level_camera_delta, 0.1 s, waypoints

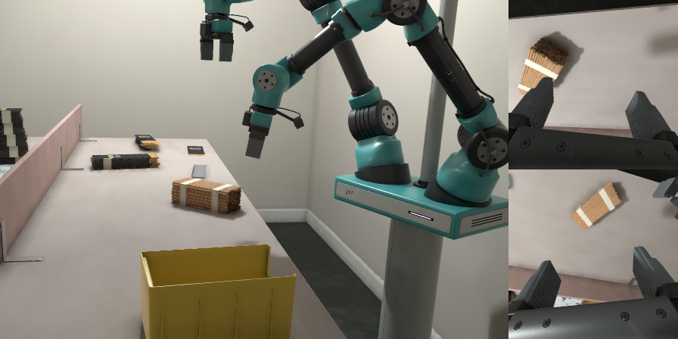R -112 20 1636, 0 100 0, 58 0 -82, 94. L 14 255 1452, -18 98 6, -7 4 -100, 94. Camera 472, 1 21 98, 100 -5 0

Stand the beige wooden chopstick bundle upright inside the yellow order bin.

R499500501500500500500 L460550580500523507500
